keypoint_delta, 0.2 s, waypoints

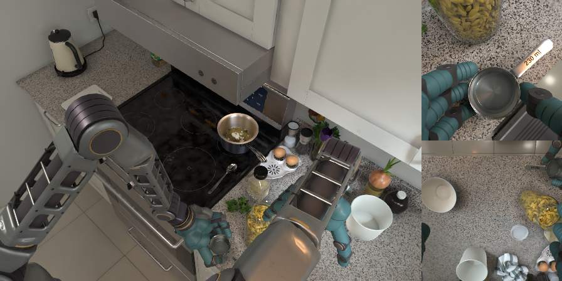R 266 987 475, 0 100 0, -73 0 68, 202, tips 0 -119 232, 37 116 235, 0 116 235, -37 116 235. L 16 1320 586, 48 88 2, 2 1 -100, 76, tips 0 56 232, 37 -35 235, 0 -48 234, -37 -35 235. Camera 1359, -1 77 64, 100 1 0

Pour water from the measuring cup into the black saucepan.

R500500500500500500500500500 L500503499500498518500500478t500477495i500514496m500511497r500506496
